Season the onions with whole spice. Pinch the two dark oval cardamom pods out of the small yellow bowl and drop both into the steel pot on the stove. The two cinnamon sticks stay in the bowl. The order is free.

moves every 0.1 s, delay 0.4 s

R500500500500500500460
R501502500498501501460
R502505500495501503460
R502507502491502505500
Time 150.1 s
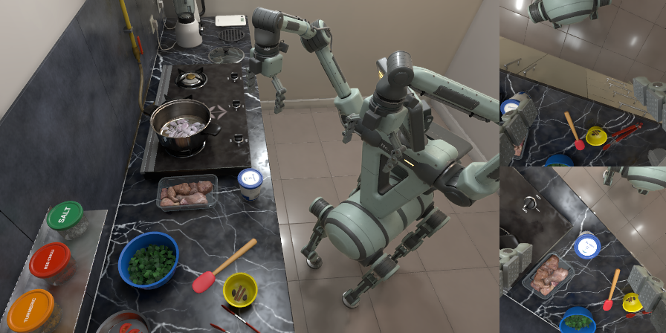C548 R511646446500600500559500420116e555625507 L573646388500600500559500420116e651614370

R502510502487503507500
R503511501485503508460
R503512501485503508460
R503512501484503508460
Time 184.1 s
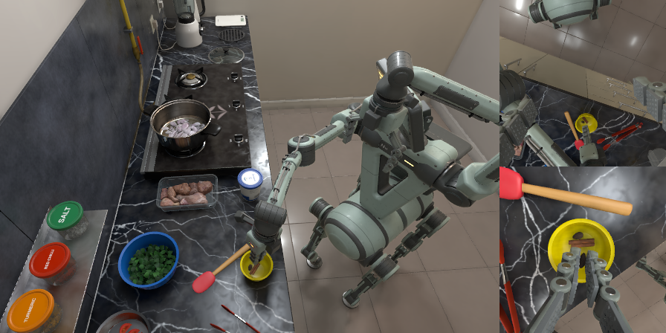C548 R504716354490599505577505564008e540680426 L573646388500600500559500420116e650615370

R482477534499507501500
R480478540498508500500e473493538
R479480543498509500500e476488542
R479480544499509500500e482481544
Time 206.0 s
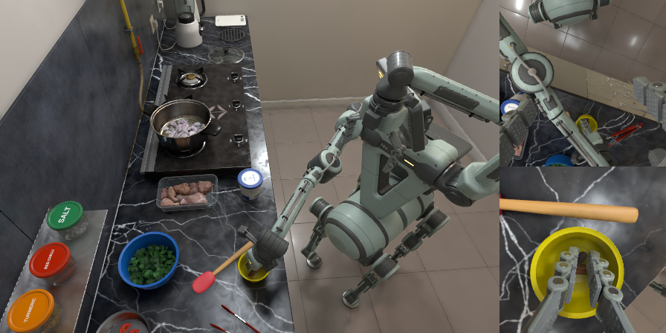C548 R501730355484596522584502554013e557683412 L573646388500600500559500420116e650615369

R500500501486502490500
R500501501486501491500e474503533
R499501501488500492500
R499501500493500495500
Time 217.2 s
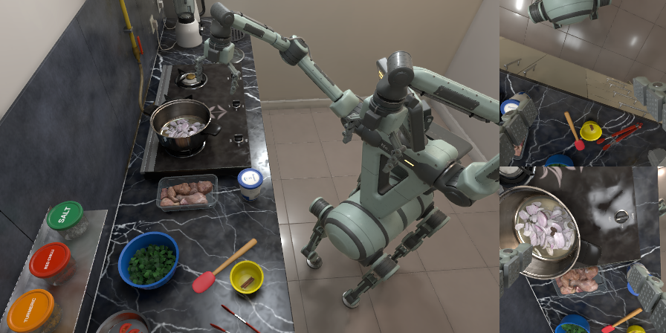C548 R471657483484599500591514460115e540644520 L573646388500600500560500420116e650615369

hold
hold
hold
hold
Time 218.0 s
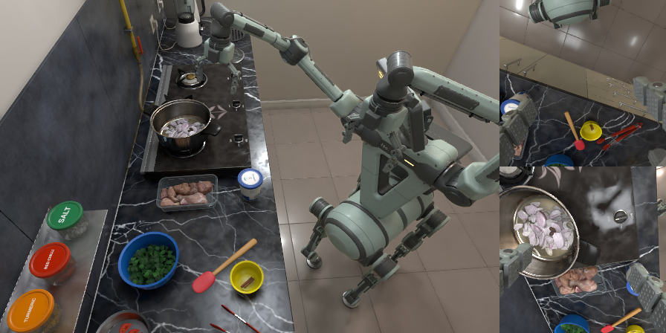C548 R471658483485599500591514460115e540644520 L573646388500600500559500420116e650615369

hold
hold
hold
hold
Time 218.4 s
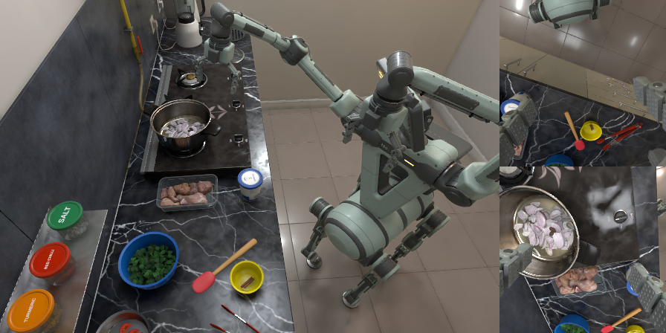C548 R471658483485599500591514460115e540644520 L573646388500600500559500420116e650615369

done
